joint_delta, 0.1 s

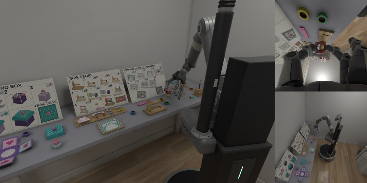R joints -11 23 -20 115 20 91 89, 472 132 131, -23 66 -71, -89 -45 -12, 34, tips 0 -31 175, 30 95 176, 0 26 177, -30 95 176. Torso joints 656. Base. Camera -571 516 583, 91 -12 -39, -13 -99 -1

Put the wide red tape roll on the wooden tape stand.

R528563535511514575453486t500513496i500500500m500480493r500500500
